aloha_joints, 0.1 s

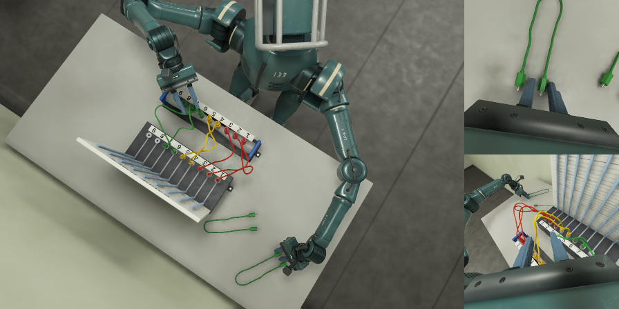R joints 123 57 -75 113 -64 68 13, 403 -109 331, 45 65 -61, 82 -57 -1, 34. L joints 97 48 -104 46 -65 64 -36, 654 433 15, 41 -23 -89, -49 -87 0, 26. Torso joints 198. Base. Camera 550 145 1187, -11 -7 -99, -54 84 0
[1.686, 0.835, -1.814, 0.800, -1.127, 1.110, -0.632, 0.23, 2.148, 0.988, -1.306, 1.966, -1.114, 1.191, 0.230, 0.31, 0.198, 0.000, 0.000, 0.000]

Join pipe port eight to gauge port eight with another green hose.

[1.679, 0.830, -1.812, 0.795, -1.122, 1.110, -0.637, 0.00, 2.148, 0.986, -1.307, 1.963, -1.114, 1.191, 0.230, 0.31, 0.197, 0.000, 0.000, 0.000]
